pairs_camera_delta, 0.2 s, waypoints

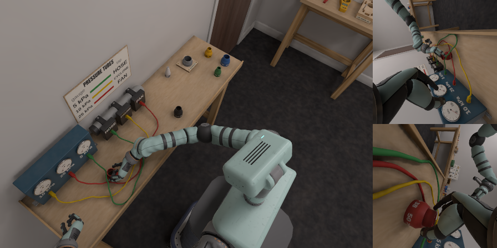R -336 222 1185, -83 19 52, -12 85 -51, 31, tips 13 9 104, 13 70 105, 6 36 62. L -430 350 944, -72 -15 68, -57 69 -45, 11, tips 13 -23 105, 13 -56 106, 5 -37 62. Base. Camera 1214, 9 -50 -86

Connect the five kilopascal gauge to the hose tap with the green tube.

R: position x=+0 y=+0 z=+0 grip=-8 thumb thumb_x=+0 thumb_y=+6 thumb_z=+0 index index_x=+0 index_y=-5 index_z=+0 middle middle_x=+0 middle_y=+0 middle_z=-1 | L: position x=+0 y=+0 z=+0 grip=-1 thumb thumb_x=+0 thumb_y=+1 thumb_z=+0 index index_x=+0 index_y=+0 index_z=+0 middle middle_x=+0 middle_y=+0 middle_z=-1
